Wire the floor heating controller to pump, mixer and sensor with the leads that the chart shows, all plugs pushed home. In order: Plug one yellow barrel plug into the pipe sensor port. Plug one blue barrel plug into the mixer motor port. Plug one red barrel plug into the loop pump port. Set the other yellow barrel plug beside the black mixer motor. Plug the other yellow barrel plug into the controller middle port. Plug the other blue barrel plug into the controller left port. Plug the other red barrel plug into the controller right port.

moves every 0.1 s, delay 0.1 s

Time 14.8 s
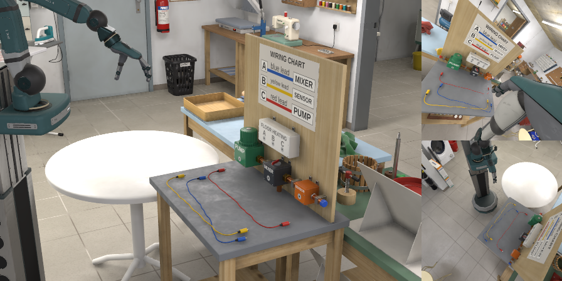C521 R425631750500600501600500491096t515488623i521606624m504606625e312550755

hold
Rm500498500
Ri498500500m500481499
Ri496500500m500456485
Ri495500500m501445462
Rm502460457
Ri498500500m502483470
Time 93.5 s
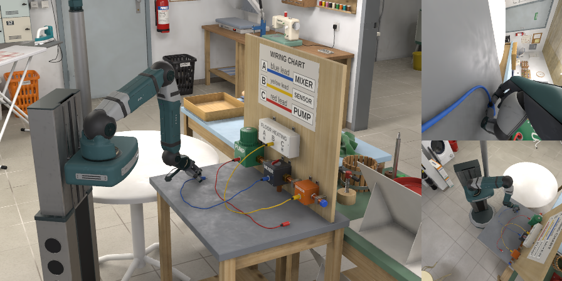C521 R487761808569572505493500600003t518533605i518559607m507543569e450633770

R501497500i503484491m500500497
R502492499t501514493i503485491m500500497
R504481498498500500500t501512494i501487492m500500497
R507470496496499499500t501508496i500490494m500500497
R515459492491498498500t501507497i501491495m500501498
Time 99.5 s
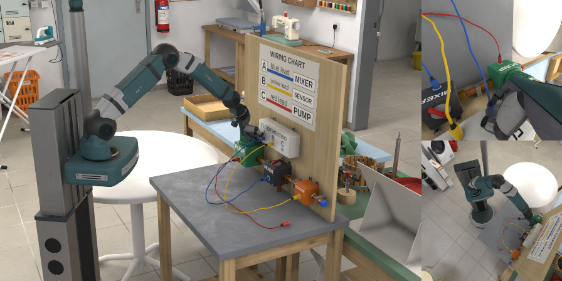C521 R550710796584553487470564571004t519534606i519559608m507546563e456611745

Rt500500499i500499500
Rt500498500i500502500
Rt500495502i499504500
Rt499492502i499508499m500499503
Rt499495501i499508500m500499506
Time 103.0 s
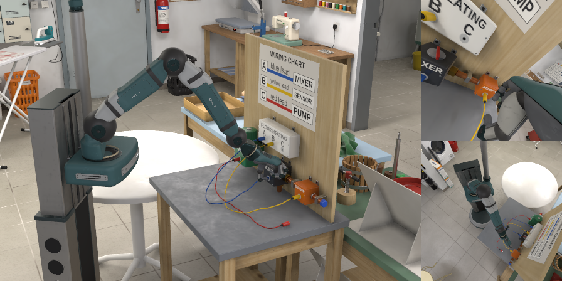C521 R556728725515598514599486490021t517521606i517573608m507543574e468612712

R510534465523528498500
R509539466523528497500
R507541471520524497500
R506538479516518497500
R503532487510512498500
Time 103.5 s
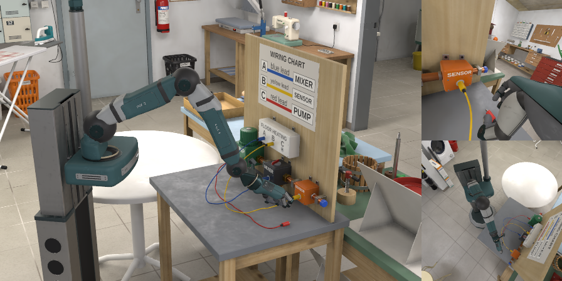C521 R561747710532586540581497442021t517521606i517573608m507543574e478629704

R501524492505506499500
R500515495502503499500
R500507498
R500503499
hold
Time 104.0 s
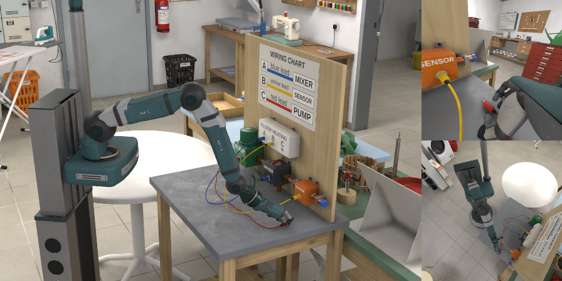C521 R562757707537582544576500435021t517521606i517573608m507543574e481636703

hold
hold
R503503498501501499500
R507507497503503498500t500501500i500499500
R508511498503503497500t500503499i501497499m500500499
R507512500502502498500t501505500i501495500m499500500
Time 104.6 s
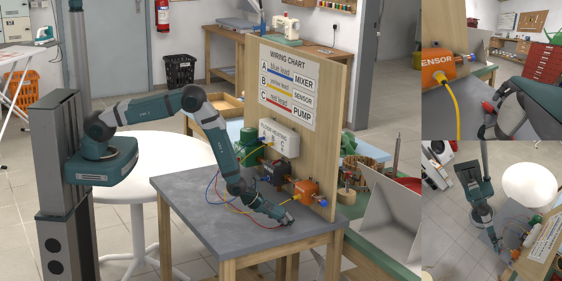C521 R564759707540580545574500433021t517522606i517572608m507543574e482640703

R504510501501501499500t500504500i500495500
R503507500i500495500m500500501
R501504500t500502500i500495500
Rt500502500
R500502500500500500500t500503500i500497500
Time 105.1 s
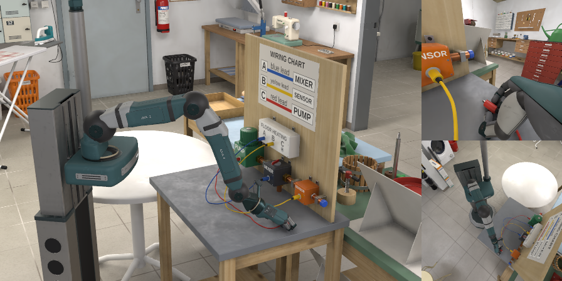C521 R566762707542579545574500432012t518527606i518565608m506543574e483643703

Rt500503500
Ri500499500
Rt500505498i501494498m500500498
Rt500510496i502489495m500500497
Rt501514494i503486493m500500497
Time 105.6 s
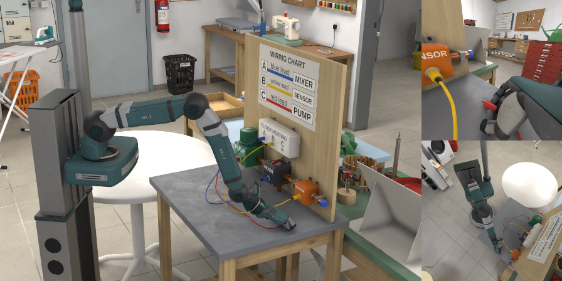C521 R566762707542579545573500432005t518531605i518560607m506543573e483644703

Rt501514494i502487493m500500497
Rt501515493i502487493m500500497
Ri503486493m500500497
R500500500m500500497
R500496500i502485491m500500497
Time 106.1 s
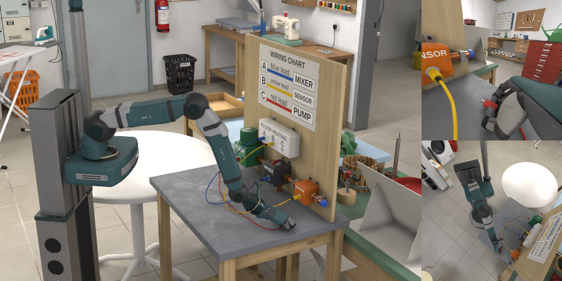C521 R566762707542579545574500432001t518535604i519559607m506544568e483643703

R499491501
R498479503502501501500t502511495i503486492m500500497
R495468506504502502500t502507498i502490495m500500497
R490455513507504505500t501504499i501492496
R485446520510505508500m500501498
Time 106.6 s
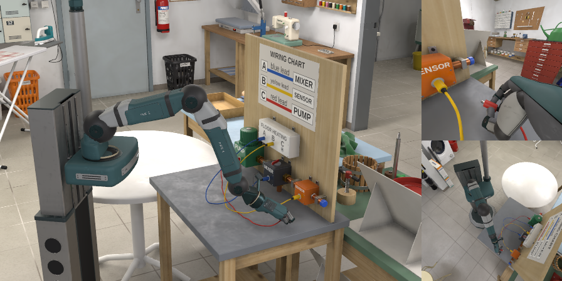C521 R564752708541578547572504431002t518535605i518559608m506544564e479630704

R480445527512507511500t501507497i502490494
R476449533513508512500t501509496i502489493
R474454538513508513500t502510495i503488492
R474458544513508514500t502512494i503486491
R475464550512507515500t502513494i502485490
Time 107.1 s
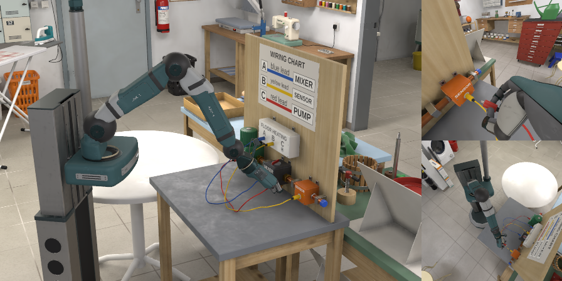C521 R552725725534573560558533426002t518535605i521558608m506545562e463605712

R478470555510506515500i500485490
R489477560508505514500t503515494i502483490
R501484562506504513500
R514491553504503510500
R523497538502502507500
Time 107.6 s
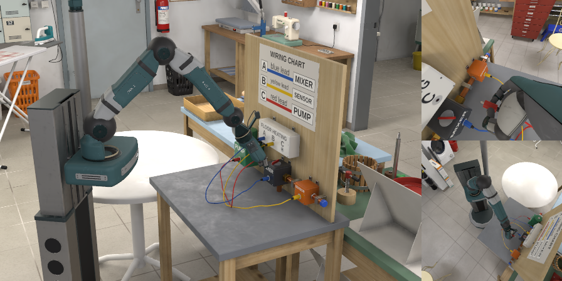C521 R547712753523570568540557428002t517535605i518558608m506545562e457602723

R522499524501502504500
R516500514
R509500507
R504499503t503512495i503487492
Rt503507497i502491494
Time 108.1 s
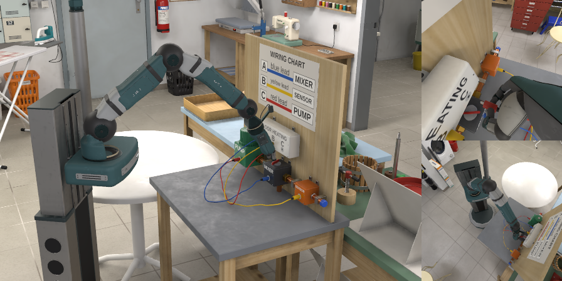C521 R555712762521570568535560428002t517535606i518558608m506545562e462608726

R501500500t503506498i502492495
R500500500500500500500
hold
hold
hold
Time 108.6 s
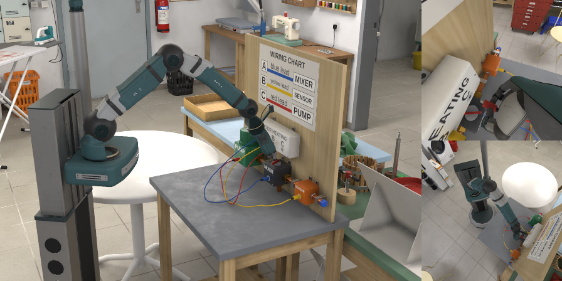C521 R555712763521570568535560428003t519534606i519558608m506545562e462608726

R506499502501498495500
R511499504501497492500
R512500505501497494500
R510500505
R508500504
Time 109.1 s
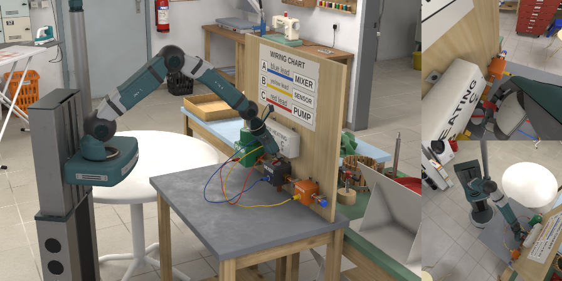C521 R560712765524567570543557430003t519534606i519558608m506545562e463609727

R506500503
R505499503
R505499503
Rt501508497i501490494
R503499502t502510496i502488492
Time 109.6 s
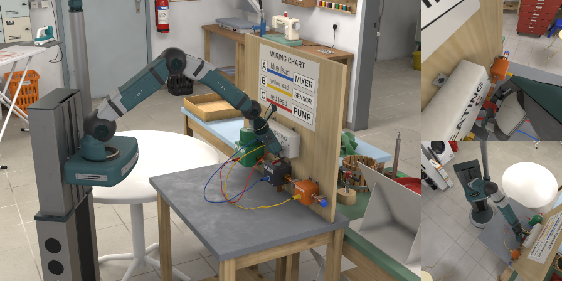C521 R562712766524567570542557430003t519534606i518558608m506545562e465611728

Rt502512495i503487492
Rt502513494i503486491
Rt502515493i503484490
hold
Ri503484489
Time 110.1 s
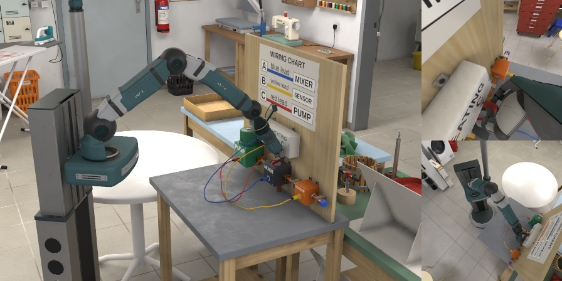C521 R562712766524567570542558430002t519535606i519558608m506545562e465611728

Ri503483489
hold
Rt503518491i504481487
R503499502t503518490i505480486
R505498504
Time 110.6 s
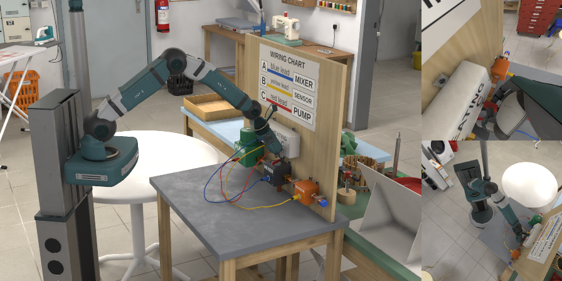C521 R563712766524567570542558430001t518535606i518558608m506545562e465611728

R506497505
R508497506
R508497507
R508496507
hold
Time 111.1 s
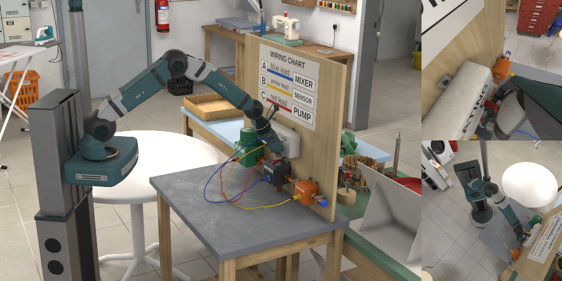C521 R564712767524567570542558430001t518536605i518559608m506545562e466613728

R505495505t502518489i504480487
R503497503
R501498500
R499499498
R499499498
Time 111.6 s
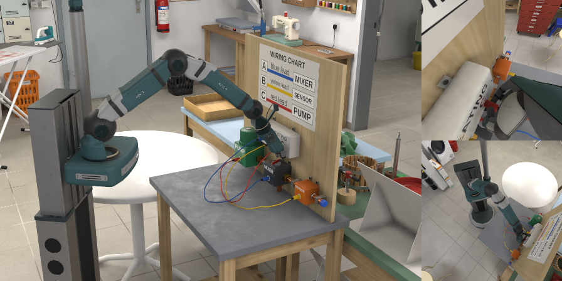C521 R564712767524567570542558430001t518536605i519559608m506545562e465612728

hold
R499499499500500500500
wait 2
R500499499t501511494i502487493
Rt500502499i500497499
R499499499t500498500i500501500
